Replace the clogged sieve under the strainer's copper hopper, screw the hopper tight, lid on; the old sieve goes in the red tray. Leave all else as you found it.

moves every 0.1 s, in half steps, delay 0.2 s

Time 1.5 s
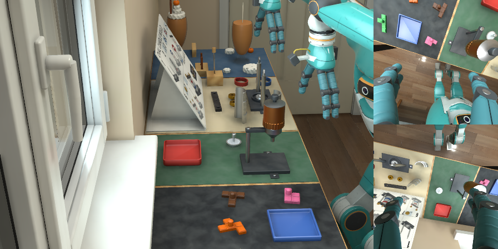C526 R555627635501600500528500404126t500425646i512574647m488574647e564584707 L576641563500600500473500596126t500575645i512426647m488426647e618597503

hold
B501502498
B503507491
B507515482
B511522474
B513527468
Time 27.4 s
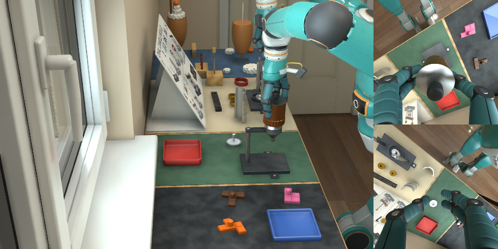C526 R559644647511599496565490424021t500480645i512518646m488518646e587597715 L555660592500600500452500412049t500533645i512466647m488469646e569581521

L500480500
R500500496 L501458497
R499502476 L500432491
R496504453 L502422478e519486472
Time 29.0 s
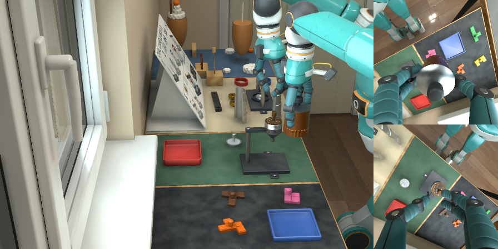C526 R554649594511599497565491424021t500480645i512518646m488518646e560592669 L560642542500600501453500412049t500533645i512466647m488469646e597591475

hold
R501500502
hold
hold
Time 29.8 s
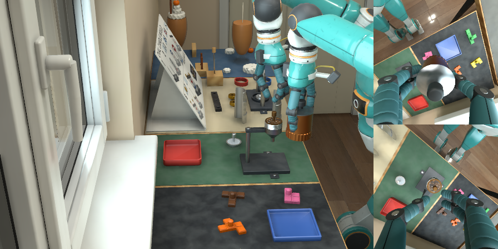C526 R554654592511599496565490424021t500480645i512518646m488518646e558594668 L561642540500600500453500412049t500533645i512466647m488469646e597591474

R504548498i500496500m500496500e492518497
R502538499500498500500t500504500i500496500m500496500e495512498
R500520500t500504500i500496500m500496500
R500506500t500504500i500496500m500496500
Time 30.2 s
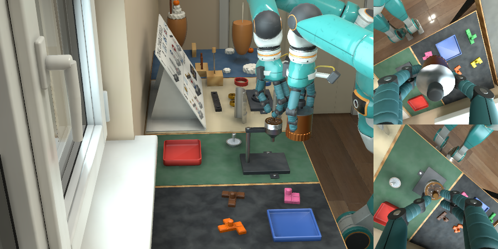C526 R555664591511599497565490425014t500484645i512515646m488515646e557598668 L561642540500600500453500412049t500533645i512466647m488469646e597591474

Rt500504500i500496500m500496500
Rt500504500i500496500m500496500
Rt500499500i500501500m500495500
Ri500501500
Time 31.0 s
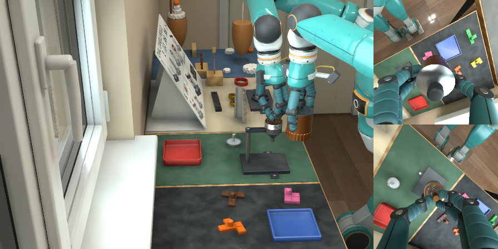C526 R555664591511599497565490425006t500486645i512513647m488506646e556598667 L561642540500600500453500412049t500533645i512466647m488469646e597591474

Rt500509496i500492497m500495498
R500498500t500508497i500491497
R500492500
R500484500
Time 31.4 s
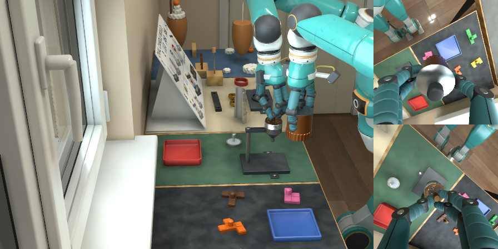C526 R555664591511599497565490425000t500490644i512512647m488502644e556598667 L561642540500600500453500412049t500533645i512466647m488469646e597591474

R500474500i500490496m500499500
R500468500
R500480500
R500494500
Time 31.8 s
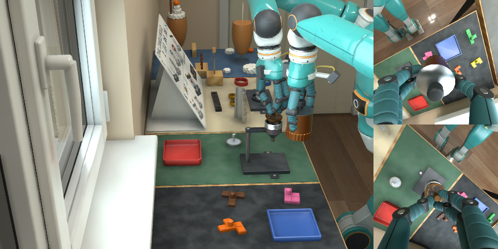C526 R555659591511599496565490425000t500490645i512512647m488502644e557596668 L561642540500600500453500412049t500533645i512466647m488469646e597591474

hold
hold
R477498507
R450500517499500498500
R424506523e496516509
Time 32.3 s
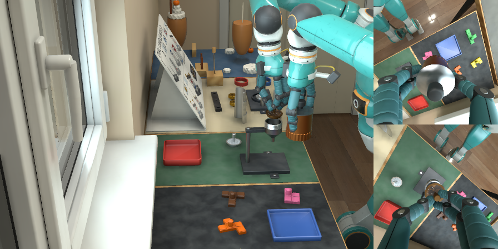C526 R553658592511599497565490425000t500490645i512512647m488502644e557596668 L561642540500600500453500412049t500533645i512466647m488469646e597591474

R409514529501500497500e496516505
R403524530
R403536530
R406546528499500498500
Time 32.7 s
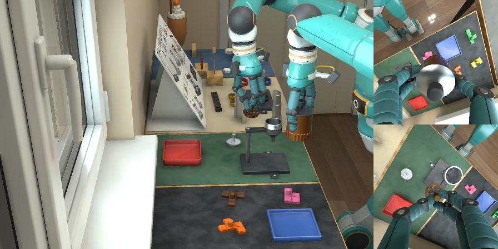C526 R535661597513599496565489425000t500490645i512512647m488502644e556601669 L561642540500600500453500412049t500533645i512466647m488469646e597592474

R411554528
R413558527e484540472
R413558527500500500500i500489496e486540464
R416556525e487542457
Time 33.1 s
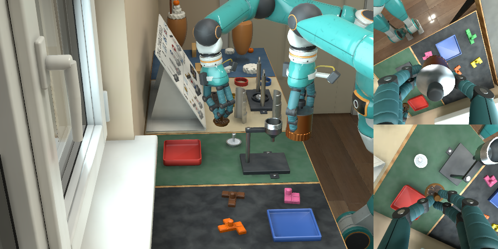C526 R515672603515599496565487425000t500490645i512512647m488502644e552611665 L561642540500600500453500412049t500533645i512466647m488469646e597591474

R423554524500500500500
R436542520
R455532514
R476514506
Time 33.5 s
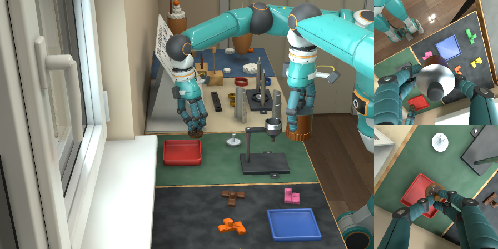C526 R498684608516599496565486425000t500490645i512512647m488502644e550621654 L561642540500600500453500412049t500533645i512466647m488469646e597591474

hold
hold
hold
R495514496
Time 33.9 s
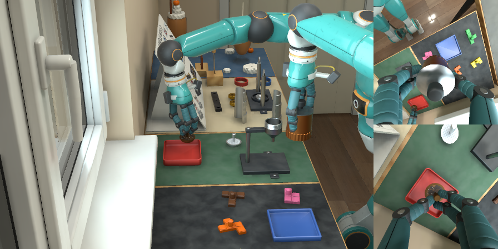C526 R495686609515599496565487425000t500490645i512512647m488502644e550623651 L561642540500600500453500412049t500533645i512466647m488469646e597591474

R492528493
R491538491 L500498500
R492538493
R495534496
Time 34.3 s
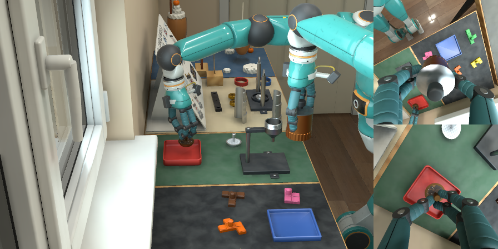C526 R494691608515599496565487425000t500490645i512512647m488502644e550626647 L561642540500600500453500412049t500533645i512466647m488469646e597591474

R496524497t500505499i500491497
R500512500t500502500i500497499
Rt500499500i500501500m500501500
Rt500498499i500502500m500503500
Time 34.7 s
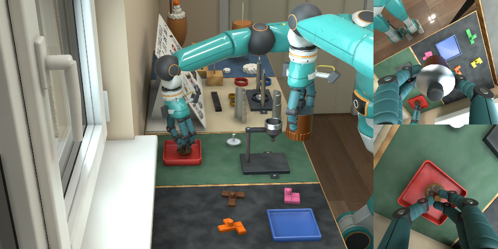C526 R493696607515599496565487425000t500489645i512512647m488501644e550630644 L561642540500600500453500412049t500533645i512466647m488469646e597591475

Rt500497499i500503500m500504500
Rt500496499i500504499m500505500
Rt500493501i500506500m500512502
Rt500495501i500503500m500512502
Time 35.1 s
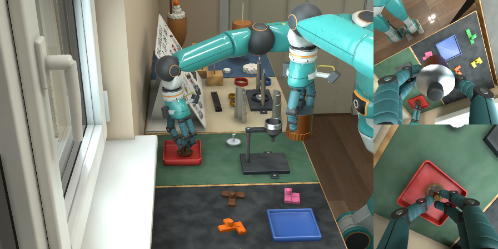C526 R493696607515599496565487425007t500486645i512516647m488505644e550630645 L561642540500600500453500412049t500533645i512466647m488469646e597591475

Rm500510502
hold
Rt500499500m500503501
hold
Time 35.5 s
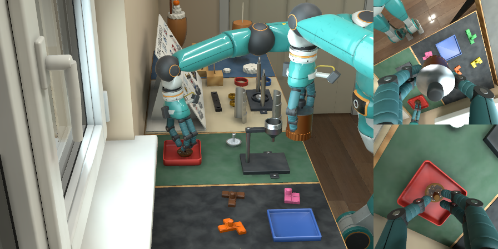C526 R493696607515599496565487425020t500481646i512519647m488517646e550630645 L561642540500600500453500412049t500533645i512466647m488469646e597591474

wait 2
R500480500
R503460501
R517450507
R535454516e501452572
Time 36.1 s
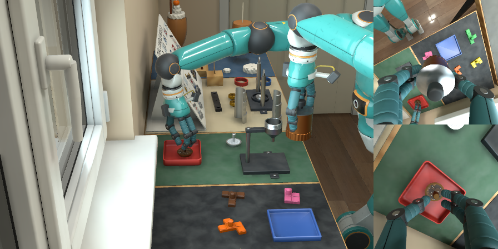C526 R493692607515599495565487425021t500481645i512519647m488518647e550627646 L561642540500600500453500412049t500533645i512466647m488469646e597591474

R552466523
R567486526501502502500
R576498530
R585500533e524472591
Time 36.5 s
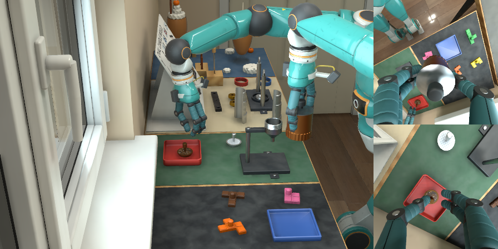C526 R504685612514599496564488424021t500481645i512519647m488518647e551619664 L561642540500600500453500412049t500533645i512466647m488469646e597591474

R589502533498498501500
R586500532499498503500
R576502530
R558500522500500500500
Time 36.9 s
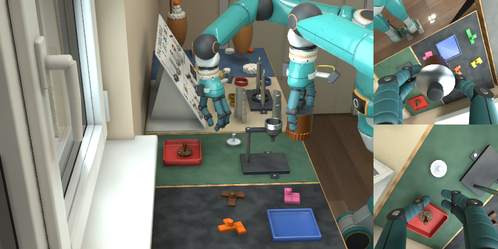C526 R522685619511599496565490425021t500481645i512519647m488518647e556613683 L561642540500600500453500412049t500533645i512466647m488469646e597591474

R539502514
hold
hold
R500500500
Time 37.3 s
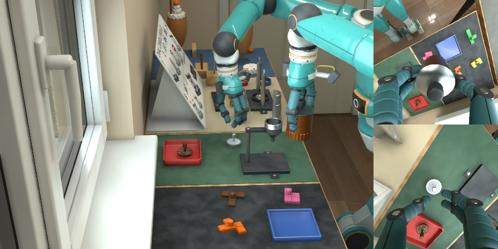C526 R531685623511599496565490425021t500481645i512519647m488518647e560612690 L561642540500600500453500412049t500533645i512466647m488469646e597591474

hold
R500506500
R500520500
R499534498e493512495
R499542498e494514492
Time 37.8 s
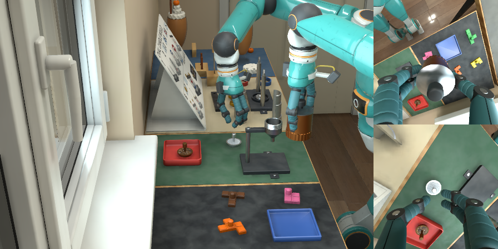C526 R531686623511599496565490425021t500481645i512519647m488518647e559614689 L561642540500600500453500412049t500533645i512466647m488469646e597591474

R500542500t500505500i500494500m500495500
R500536500
R500528500t500505500i500494500m500495500
Rt500505500i500494500m500495500
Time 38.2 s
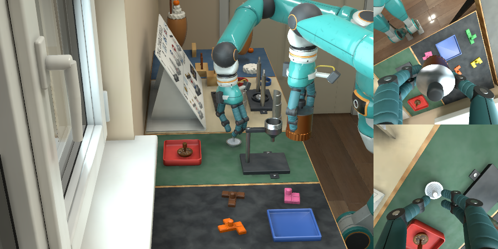C526 R531695622511599496565490425016t500483645i512516647m488516647e558617688 L561642540500600500453500412049t500533645i512466647m488469646e597591474

R500504500t500505500i500494500m500495500
Rt500501500i500499500m500494500
Rt500499500i500499499m500494500
Rt500502499i500496498m500499499
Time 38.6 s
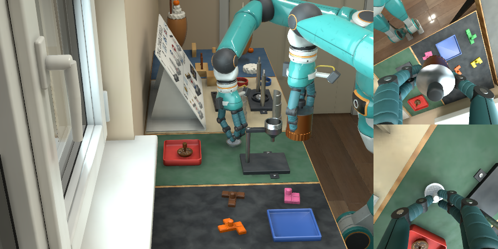C526 R531697622511599496565490425006t500488646i512512648m488510647e558618688 L561642540500600500453500412049t500533645i512466647m488469646e597591474

Rt500506498i500493498m500498499
Rt500510496i500491497m500496497
Rt500511495i500490496m500495497
Rt500510496
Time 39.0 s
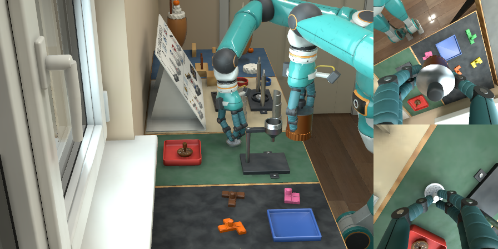C526 R531697622511599496565490425004t500488646i512511647m488506646e558618688 L561642540500600500453500412049t500533645i512466647m488469646e597591474

Ri500489496
Rt500508497m500499500
R500496500
R500490500
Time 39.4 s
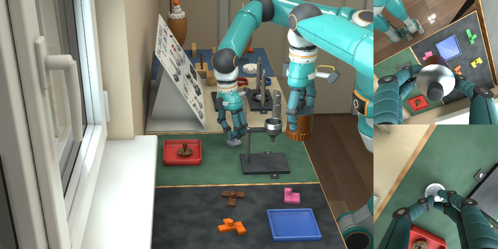C526 R531697622511599496565490425000t500490645i512512647m488502643e558618688 L561642540500600500453500412049t500533645i512466647m488469646e597591474

R500480500
R500472500
R500472500
R500482500
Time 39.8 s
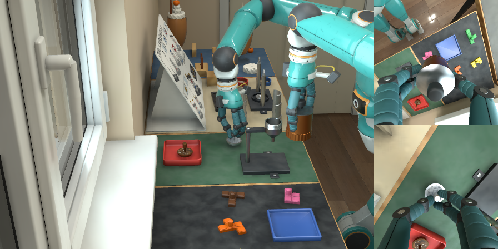C526 R531694622511599496565490425000t500490645i512512648m488502644e558616689 L561642540500600500453500412049t500533645i512466647m488469646e597591474

Li500524493
hold
hold
R509480491
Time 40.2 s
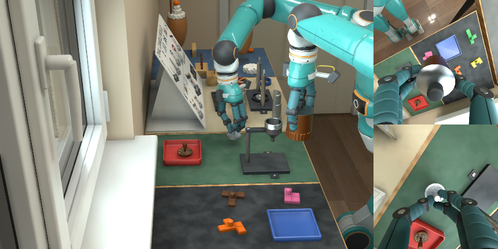C526 R531691622511599496565490425000t500490645i512512648m488502644e559615689 L561642540500600500453500412049t500533645i512466646m488469646e597591474

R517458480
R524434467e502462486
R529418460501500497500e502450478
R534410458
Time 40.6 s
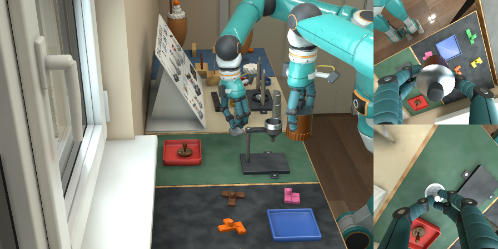C526 R534683618511599496565490425000t500490645i512512648m488502644e559611687 L561642540500600500453500412049t500533645i512466646m488469646e597591474

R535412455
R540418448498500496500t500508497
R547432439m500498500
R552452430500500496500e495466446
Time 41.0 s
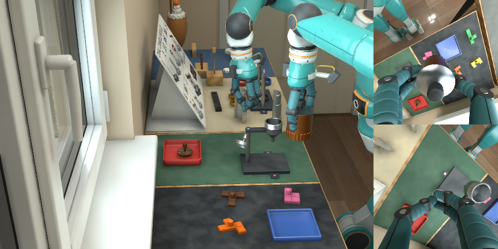C526 R542664608513599496565489425000t500494643i512503645m488503644e559602681 L561642540500600500453500412049t500533645i512466646m488469646e597591475

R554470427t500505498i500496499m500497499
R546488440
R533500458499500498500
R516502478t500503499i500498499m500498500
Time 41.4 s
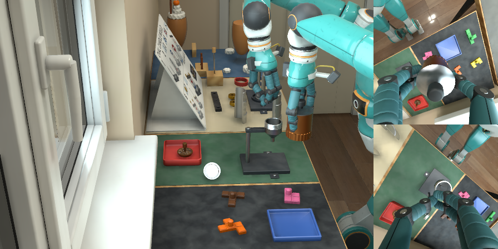C526 R553657594514599497565488425000t500495644i512503645m488503645e558596670 L561642540500600500453500412049t500533645i512466646m488469646e597591475

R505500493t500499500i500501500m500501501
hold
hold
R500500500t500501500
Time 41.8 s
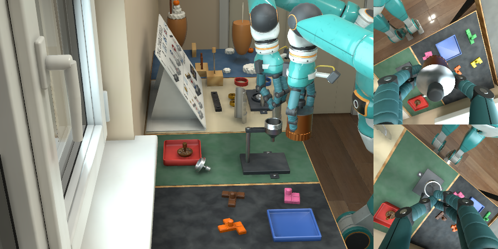C526 R555657591515599496564487425000t500493644i512504645m488503645e557596668 L561642540500600500453500412049t500533645i512466646m488469646e597591475

hold
R484502499501494502500t500495501i500506501m500507501
R462502497502484504500t500480502i500519502m500522502
R439506495501474506500t500469502i500533502m500528502
R420508494501468506500t500471500i500527501m500530500
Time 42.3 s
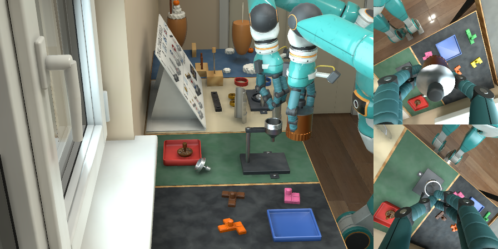C526 R553657591514599497567488427000t500491645i512507646m488507646e557597666 L561642540500600500453500412049t500533645i512466646m488469646e597591475

R410516492502464508500i500520499e489520465
R409522493500462509500e490518463
R411532494500462509500
R414542495498464510500
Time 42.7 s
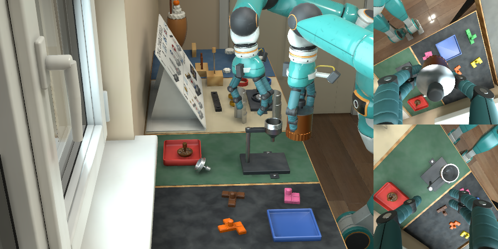C526 R535660589510599500583492445061t500459646i512537647m488538647e554602659 L561642540500600500453500412049t500533645i512466646m488469646e597592475

R421554496498466510500
R426560496497468508500
R435564496499472507500
R442566496499476507500e493540470
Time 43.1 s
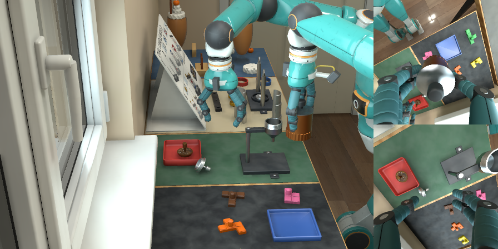C526 R517670588504600501595496470066t500458645i512541647m488541646e551611652 L561642540500600500453500412049t500533645i512466646m488469646e597591475

R455556496498482505500e497532477
R469538496497486504500e497526481
R481520498499492503500e501510488
Re501504497
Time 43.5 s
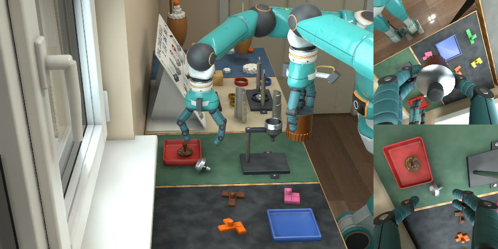C526 R505682587501600500599499485066t500458645i512541647m488541646e550619646 L561642540500600500453500412049t500533645i512466646m488469646e597592475

hold
hold
hold
hold
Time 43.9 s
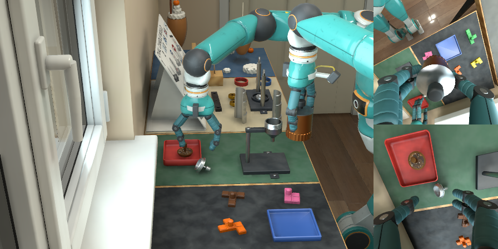C526 R504684587500600500599500488066t500458645i512541647m488541646e550619645 L561642540500600500453500412049t500533645i512466646m488469646e597592475

R504500500500524500500t500507500i500493500m500493500
R511502499500550500500t500512500i500488500m500488500
R515502499498572501500t500512500i500488500m500488500
R516502501498588501500t500503500i500497500m500497500e500488513
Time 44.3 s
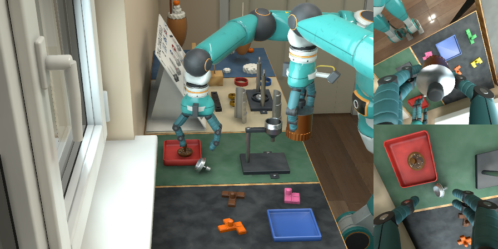C526 R505684587500600500597500476059t500461646i512537647m488538647e550619646 L561642540500600500453500412049t500533645i512466646m488469646e597592475

R518504500500596500500t500503500i500498500m500498500e501486506
R520502499499598498500t500503500i500498500m500498500e502486508
R518502500499598498500t500507498i500494499m500495499e502488508
R518504500500598500500t500502500i500499500m500499500e502490508
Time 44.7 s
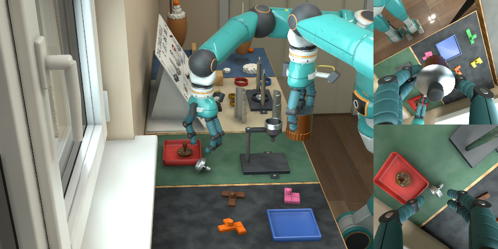C526 R508685587500600500562500421044t500469646i512530647m488530647e551617649 L561642540500600500453500412049t500533645i512466646m488469646e597591474

R520504499500598500500t500499500i500499500m500499500e501490506
R519502502498598501500e502486512
R518502500498598501500e503484510
R518502500499598498500e503486505
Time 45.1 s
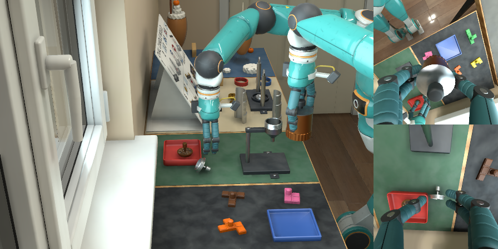C526 R512686587500600500494500400038t500472645i512527646m488528646e551614650 L561642540500600500453500412049t500533645i512466646m488469646e597591474

R520504499499598498500i500501500e502486504
R518502500500596500500e504486503
R518502500500596500500e504486503
R518506500498590501500e503484501
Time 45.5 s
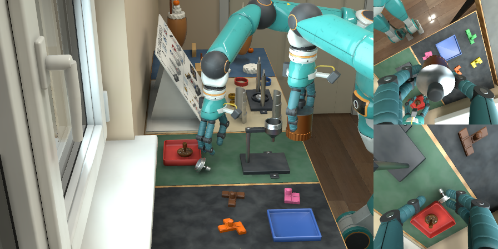C526 R516686587500600500429500430039t500471645i512527646m488528646e551611651 L561642540500600500453500412049t500533645i512466646m488469646e597591474

R513516500498570501500
R507528501499546498500
R500540500499522498500
R493538499
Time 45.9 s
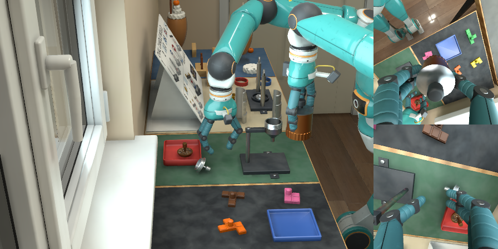C526 R520689587500600500402500481040t500471645i512528646m488528646e552610651 L561642540500600500453500412049t500533645i512466646m488469646e597591474

R483524498
R473506496500500500500
R469496496
R470500498
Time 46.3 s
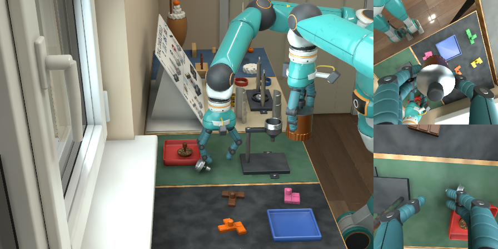C526 R517695587500600500401500487039t500471645i512528646m488527646e551614649 L561642540500600500453500412049t500533645i512466646m488469646e597591474

R469502496
R469502496
R470504498
R470504498
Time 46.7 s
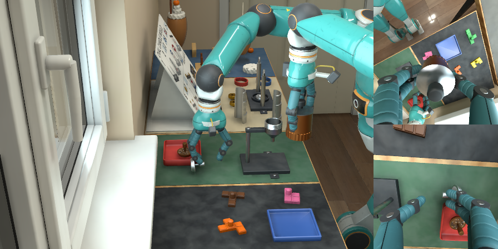C526 R510695586500600500401500487039t500471645i512528646m488527646e551618645 L561642540500600500453500412049t500533645i512466646m488469646e597591475

R469504496
R469504496
R470500495
R473492496
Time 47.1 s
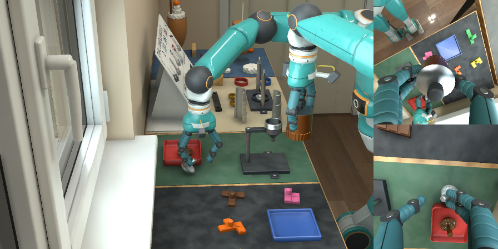C526 R503696585500600500401500487039t500471645i512528646m488527646e551622640 L561642540500600500453500412049t500533645i512466646m488469646e597591475

R484468499
R493446499501496502500t500504500i500496500m500496500e503468494
R494446501499482503500e501466497
R496462500499462503500t500504500i500496500m500496500
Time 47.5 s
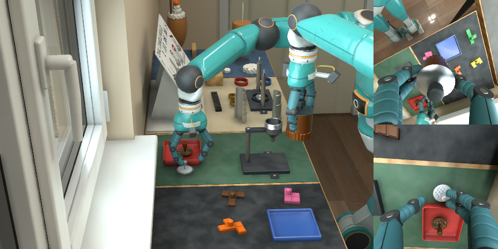C526 R499691584500600500401500487039t500471645i512528646m488527646e552620636 L561642540500600500453500412049t500533645i512466646m488469646e597591475

R494480501496438502500t500504500i500496500m500496500
R492496502495418503500t500504500i500496500m500496500
R492502502493408504500t500504500i500496500m500496500
R491502500493404504500t500501500i500499500m500499500e497510506
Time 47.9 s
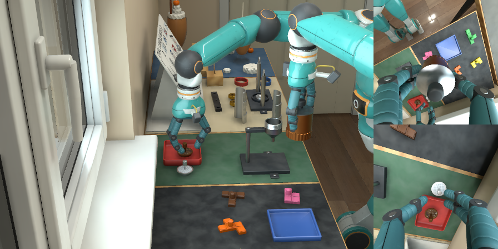C526 R497684584499600497412498453029t500477645i512523646m488522646e552619638 L561642540500600500453500412049t500533645i512466646m488469646e597591474

R491502500494404501500t500504499i500497499m500497499e500512491
R491502500493408499500t500501500i500499500m500499500e502516481
R492502502495426498500t500504499i500497499m500497499
R496502500497446499500t500500501i500499501m500500501
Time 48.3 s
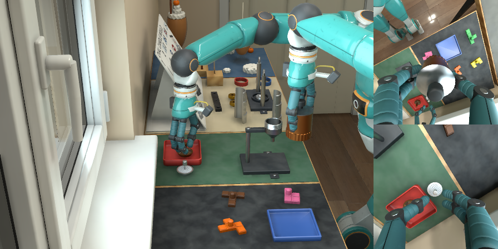C526 R496685584502600491464493407022t500480645i512520646m488519646e552621637 L561642540500600500453500412049t500533645i512466646m488469646e597591474

R497500499497470499500t500502500i500499500m500499500
R500500500t500499501i500500501m500501501
hold
hold
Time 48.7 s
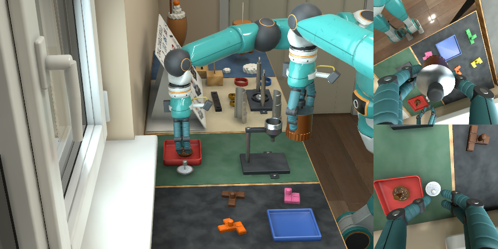C526 R495685584506599490496490401019t500482645i512518646m488518646e552624634 L561642540500600500453500412049t500533645i512466646m488469646e597591474

R498514501500514500500t500499500
R497528504500528500500
R496538505500532500500
R496540505501530502500t500504500i500495500m500495500
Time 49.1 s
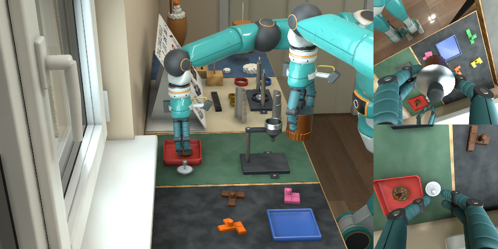C526 R495687584505599489489490401021t500481646i512519647m488519647e552625635 L561642540500600500453500412049t500533645i512466646m488469646e597591474

R498542501500518500500t500505500
R500536500500508500500t500505500i500494500m500494500
R500522500t500505500i500494500m500494500
R500508500t500505500i500494500m500494500
